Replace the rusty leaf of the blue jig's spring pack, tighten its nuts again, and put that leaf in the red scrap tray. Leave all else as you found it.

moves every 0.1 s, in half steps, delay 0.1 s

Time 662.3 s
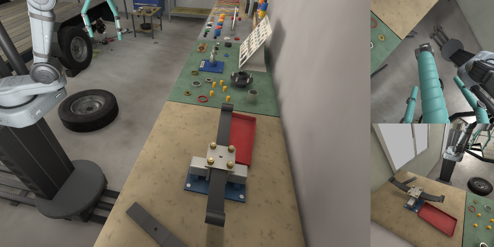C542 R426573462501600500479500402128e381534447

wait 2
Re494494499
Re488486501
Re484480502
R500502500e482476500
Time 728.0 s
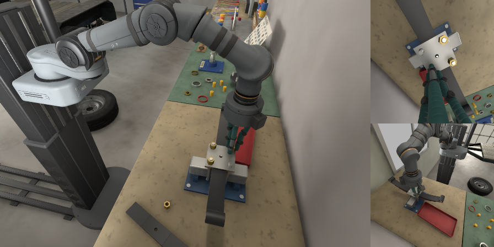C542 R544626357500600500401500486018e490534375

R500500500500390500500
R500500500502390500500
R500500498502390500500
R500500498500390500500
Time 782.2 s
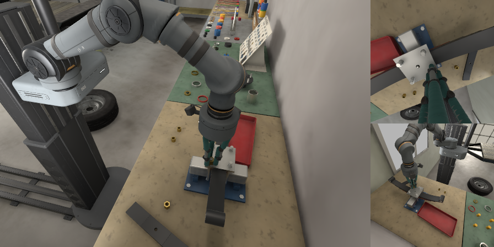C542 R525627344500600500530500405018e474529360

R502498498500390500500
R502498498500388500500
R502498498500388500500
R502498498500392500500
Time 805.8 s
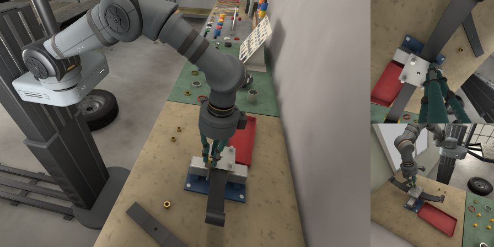C542 R525626344500600500471500404018e474527361

R502498498500390500500
R502498498500390500500e495508497
R502500498500390500500
R502500498502390500500
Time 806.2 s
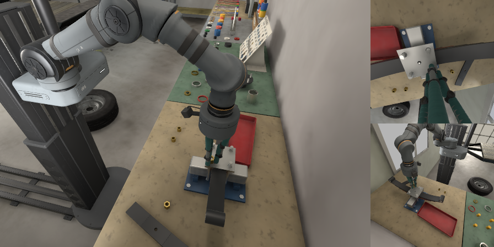C542 R525626344500600500551500414018e474528360

R502500498500388502500
R502498498500388500500
R502498498500392500500
R500500498500408500500
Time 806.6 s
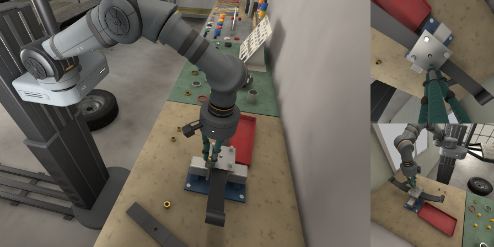C542 R525625344500600500595500470018e474528360

R500500500500430500500
R500498500500462500500
R500496500500488500500
hold
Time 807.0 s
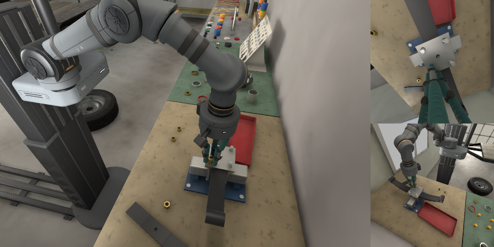C542 R525625344500600500599500513018e474528360

R500498500
hold
hold
R500484500
R498470498
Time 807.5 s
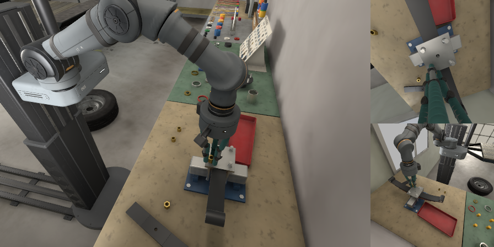C542 R525624344500600500599500513018e474527360

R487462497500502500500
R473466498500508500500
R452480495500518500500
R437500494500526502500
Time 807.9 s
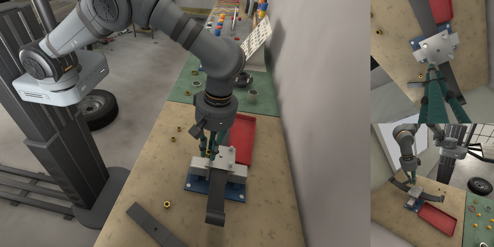C542 R521617343501600500600499509018e470522361

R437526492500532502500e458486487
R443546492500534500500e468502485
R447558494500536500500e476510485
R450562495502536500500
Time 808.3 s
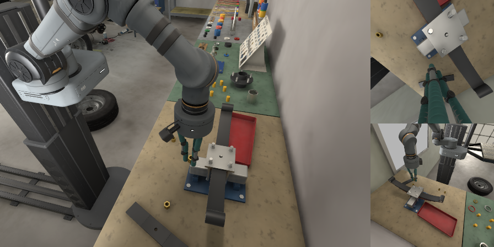C542 R508624342500600499599500484019e461518358

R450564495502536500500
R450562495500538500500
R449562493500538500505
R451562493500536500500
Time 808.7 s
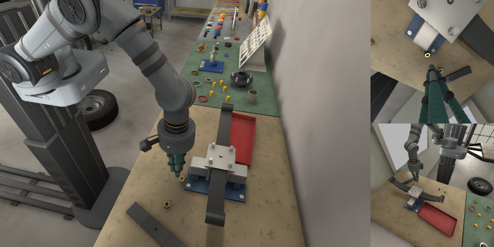C542 R497638341500600500590500456014e458522355

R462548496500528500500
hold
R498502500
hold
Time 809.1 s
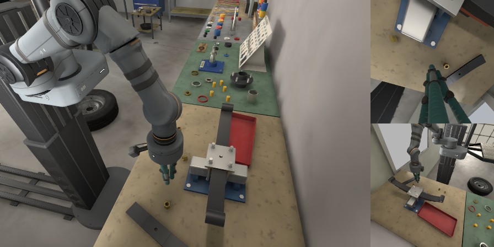C542 R490646340500600500582500442014e457525352

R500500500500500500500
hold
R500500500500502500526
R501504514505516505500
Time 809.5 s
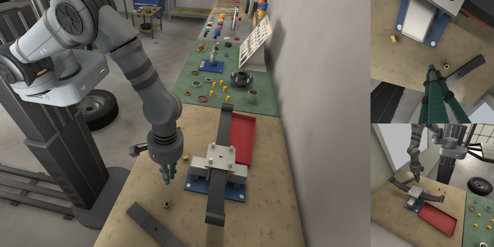C542 R490646340500600500581500442015e457525352

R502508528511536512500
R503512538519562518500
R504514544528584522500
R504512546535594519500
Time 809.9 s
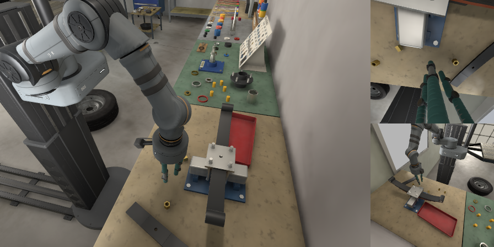C542 R491648347492599512555515418040e461528352

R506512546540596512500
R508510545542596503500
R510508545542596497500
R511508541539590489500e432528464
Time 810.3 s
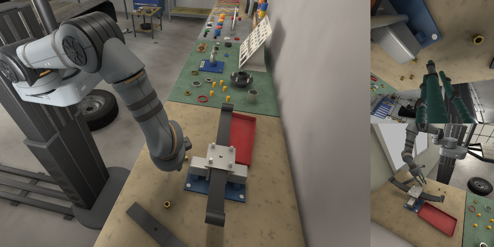C542 R493651357506590543488544411040e460535343

R511506532533582484500
R509506529529576481500
R510506524524572478500
R509506523519570477500
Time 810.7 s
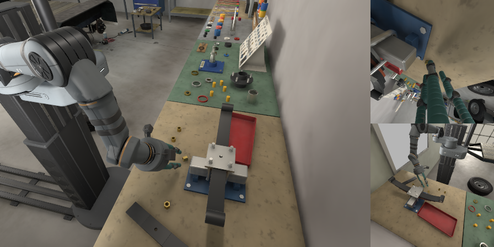C542 R496652365549573547446568450040e443542340

R505508523516562478500
R503510524510546481500e479536550
R502508518506530488500e500526537
R502506508501514496500
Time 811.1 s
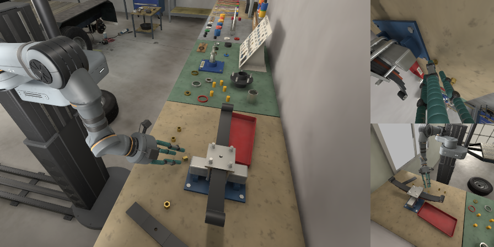C542 R497654369573562530443579477040e437550350

hold
hold
hold
hold
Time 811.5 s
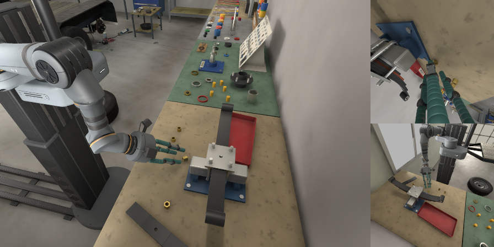C542 R497654370573562529443579477040e437550351

R509510504e515510501
R516520507e527520502
R523524511e536524504
R525524511e538522506
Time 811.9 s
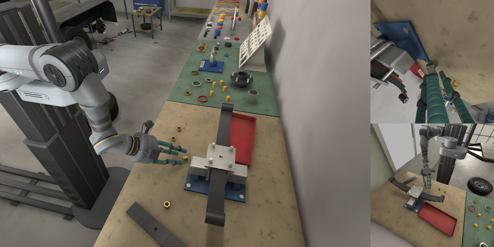C542 R499657371573562529443579478040e440552351

R525520509
R518516508500500500478
R509508504
hold
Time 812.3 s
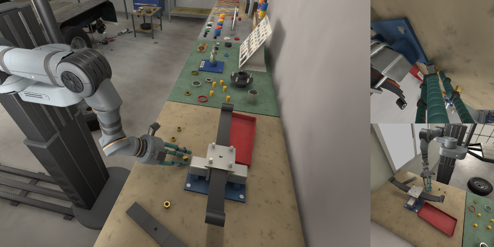C542 R504661373573562529443579478035e446556353

R502500502
hold
hold
hold
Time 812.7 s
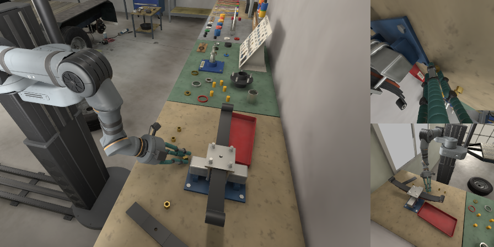C542 R504661373573562529443579478026e446556353

hold
hold
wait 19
R490486494
R479474488498498502500
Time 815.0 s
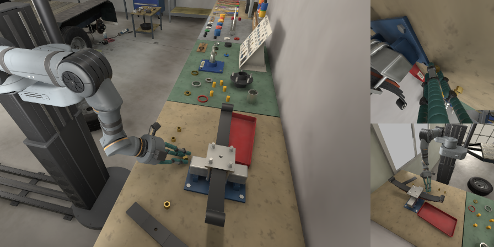C542 R504661373573562529443579478026e446556353

R477476481494490512500
R480486474492482518500
R484494473489476523500
R486500474487476525500
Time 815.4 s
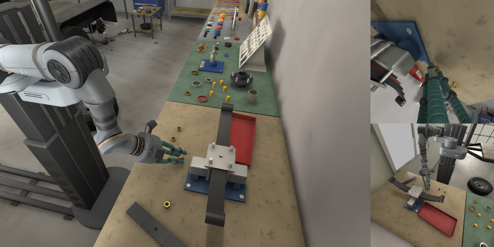C542 R499656368564570533438572469026e445545347

R486500474483476526500
R486500474483476524500
R486500474481476523500
R486502474481476523500
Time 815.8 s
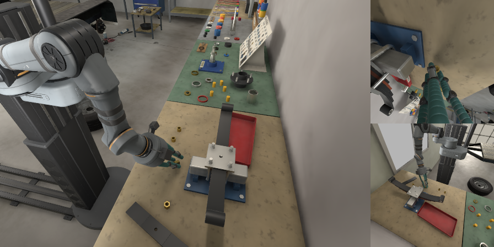C542 R496656362544583534434555449026e451536344

R486500476480478521500
R486500476478478521500
R484500477478476519500
R486502476478476519500
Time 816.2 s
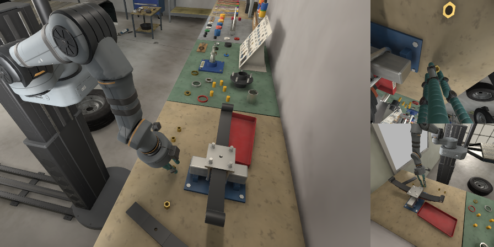C542 R492656357524593526437536431026e460530346

R483504477478476519500
R483504479475476518500
R483502481477478516500
R484502483478482513500
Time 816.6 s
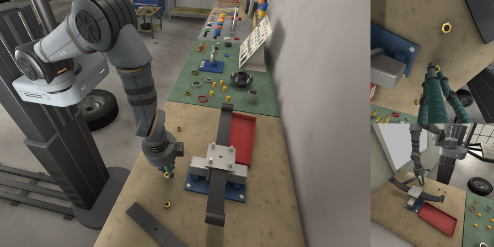C542 R489656351509599513447516416026e470526350

R487502487482484510500
R490502490486488509500
R489502496489492507500
R489504496491492504500
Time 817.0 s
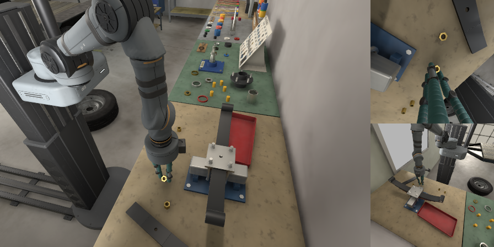C542 R487656348502600503455503411026e475525354

R490502494493492504500
R494500493493494506500e509502523
R496500493491494504500e507502529
R493502485487490505500
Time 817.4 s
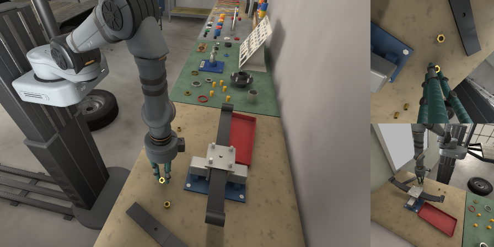C542 R486656347499600498460498408026e477525357

R485502471483488506500
R481508470485490507500
R489516480491494504500
R498518490
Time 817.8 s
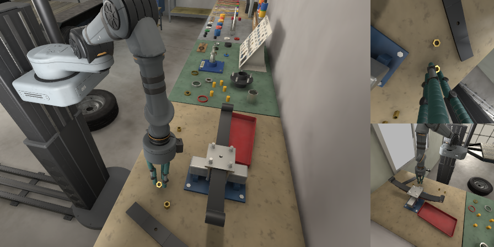C542 R483658343496599489468488406026e475527363

R499510496
hold
hold
R500500500
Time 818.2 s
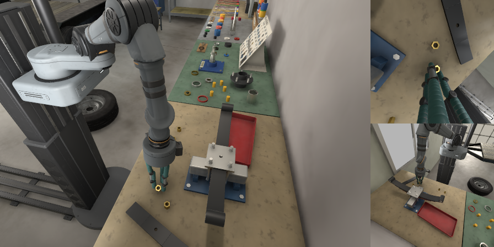C542 R482660342496599487469486406026e475530364

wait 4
R500502500
R500506500
R500510500
R500510500
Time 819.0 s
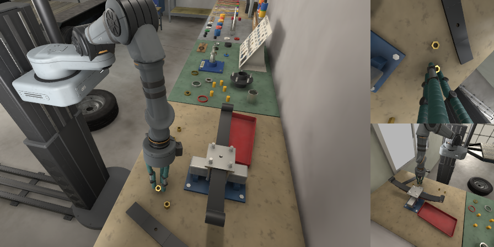C542 R482661342496599487469486406026e475531364

R500500500
hold
hold
hold
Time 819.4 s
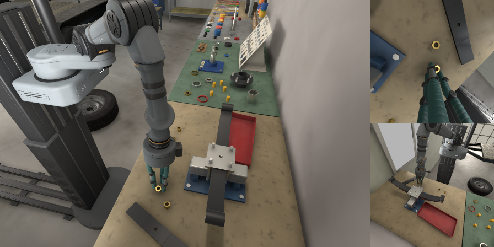C542 R482661342496599487469486406026e475531364

hold
hold
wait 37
R500500500500500500514
hold
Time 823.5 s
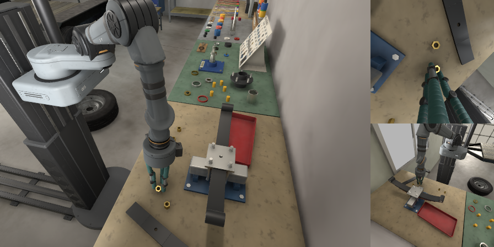C542 R482661342496599487469486406026e475531364

hold
hold
R500498500
R500484500
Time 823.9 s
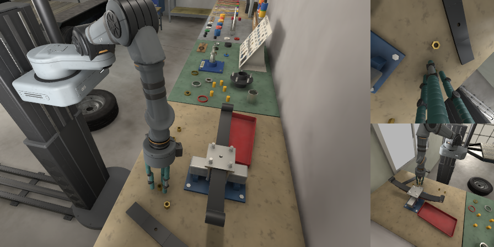C542 R482661342496599487469486406040e475531364

R500466500
R504440501
R513420503504500499540e487424499
R524416507506498499540e480428504
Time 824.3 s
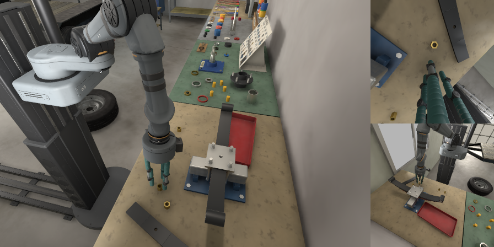C542 R483653342496599487469486406040e474524365

R536422512510496498540e476442512
R550424519512496497540e478456519
R563424525512496497540e483466522
R572428527512496497540
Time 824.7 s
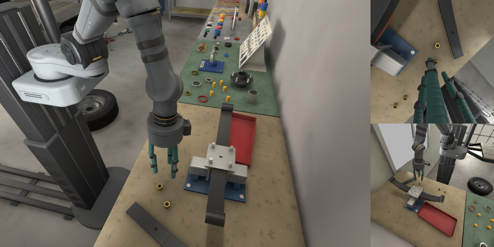C542 R492633345498600492471492405064e469508369

R577436523512496497540
R581444523510496498540
R581454525510496498537
R584472528510496498500
